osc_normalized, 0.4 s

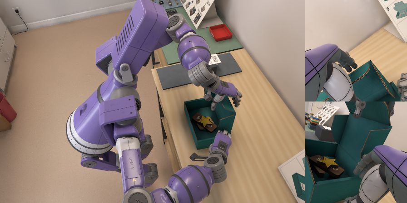R 415 -255 943, 6 45 -89, 65 66 38, 52, tips 15 13 125, 21 80 125, 4 80 125, -12 81 122. L 470 -169 1074, 0 0 -100, -100 -1 0, 79, tips 15 0 124, 21 -94 125, 4 -94 125, -13 -95 122. Base. Camera 159 -756 1898, 3 64 -77, 98 -16 -10

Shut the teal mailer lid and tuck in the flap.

[0.008, -0.002, -0.101, 0.000, 0.000, 0.000, -0.07, 0.000, 0.000, 0.000, 0.000, 0.000, 0.000, 0.000, 0.000, 0.000, 0.000, 0.000, 0.000, -0.128, -0.002, -0.011, 0.002, -0.019, 0.007, -0.65, 0.000, 0.000, 0.000, 0.000, 0.000, 0.000, 0.000, 0.000, 0.000, 0.000, 0.000, 0.000, 0.000, 0.000, 0.000]
